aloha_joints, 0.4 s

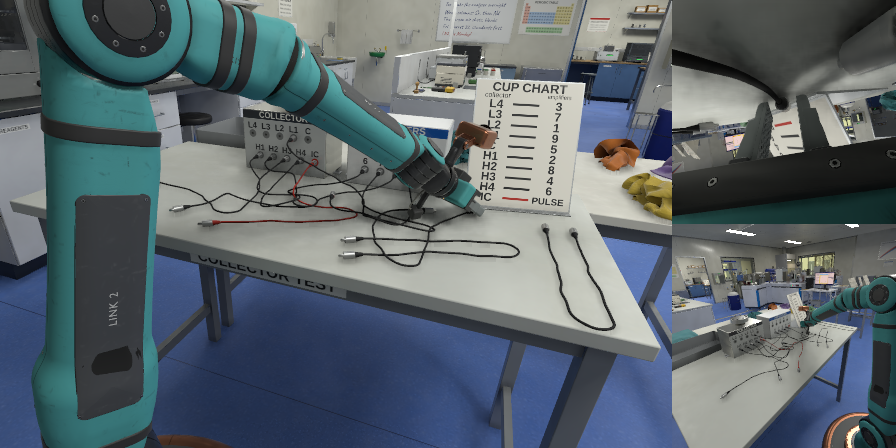R joints 31 6 113 -56 12 63, 716 -439 16, 60 -56 -58, 68 73 0, 27. Camera -182 -386 364, 86 26 -43, 30 -95 3
[0.542, 0.103, 1.977, -0.986, 0.205, 1.097, 0.24]

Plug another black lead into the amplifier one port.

[0.543, 0.104, 1.977, -0.980, 0.205, 1.092, 0.00]
